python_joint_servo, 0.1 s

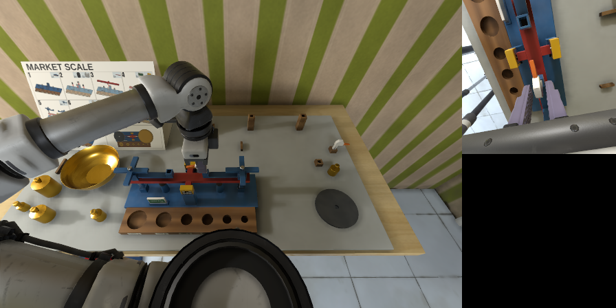R joints -87 106 74 138 67 89 -143, 535 72 173, 0 0 -100, 100 0 0, 22. Torso joints 652. Base. Head 0 52. Camera 245 0 586, 61 0 -79, 0 -100 0
arm.servo_j([-1.512, 1.853, 1.288, 2.404, 1.173, 1.549, -2.501])
arm.gripper.move(0.022)
torso.move(0.652)
base.move(0.000, 0.000, 0.000)
head.move(-0.002, 0.909)

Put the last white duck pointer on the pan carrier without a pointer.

arm.servo_j([-1.515, 1.864, 1.258, 2.392, 1.144, 1.564, -2.495])
head.move(-0.003, 0.909)
